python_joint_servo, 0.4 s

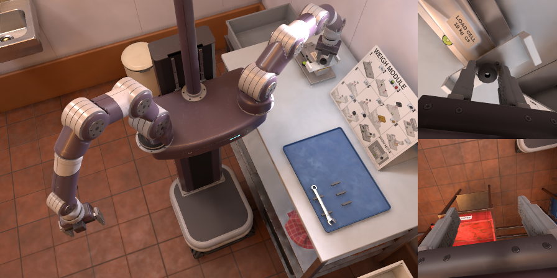R joints 60 13 39 95 0 33 -60, 237 -498 244, 0 0 -100, 0 100 0, 94. L joints 117 65 19 52 0 44 -163, -171 650 105, 1 -1 -100, 72 69 0, 38. Torso joints 888. Base. Camera 777 -224 1496, -48 15 -87, 37 93 -4
right.servo_j([1.050, 0.230, 0.676, 1.667, 0.000, 0.570, -1.050])
right.gripper.move(0.094)
left.servo_j([2.034, 1.130, 0.337, 0.909, 0.003, 0.777, -2.839])
left.gripper.move(0.038)
torso.move(0.888)
base.move(0.000, 0.000, 0.000)

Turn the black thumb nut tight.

left.servo_j([2.035, 1.133, 0.335, 0.907, 0.003, 0.779, -2.180])
